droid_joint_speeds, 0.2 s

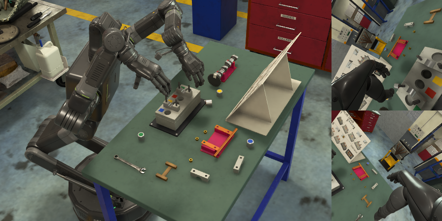R joints 161 52 -90 82 -78 109 -148, 429 -322 1239, 0 0 -100, 100 0 0, 96, tips 15 -12 123, 21 106 124, 4 106 125, -13 107 122, -28 104 102. L joints 133 26 -91 103 88 -75 38, 508 18 1013, 12 18 -98, -78 63 2, 38, tips 15 -20 124, 24 -73 126, 7 -74 125, -10 -40 66, -21 -39 60. Torso joints 151. Camera 797 -1372 2119, -22 71 -67, 97 23 -7

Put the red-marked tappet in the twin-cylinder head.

[0.00, 0.00, 0.00, 0.00, 0.00, 0.00, 0.00, 0.00, 0.000, 0.000, 0.000, 0.000, 0.000, 0.000, 0.000, 0.000, 0.000, 0.000, 0.000, 0.000, 0.000, 0.000, 0.000, -0.39, 0.25, 0.12, -0.18, 0.22, 0.34, -0.97, 0.59, 0.000, 0.000, 0.000, 0.000, 0.000, 0.000, 0.000, 0.000, 0.000, 0.000, 0.000, 0.000, 0.000, 0.000, 0.000, 0.000]
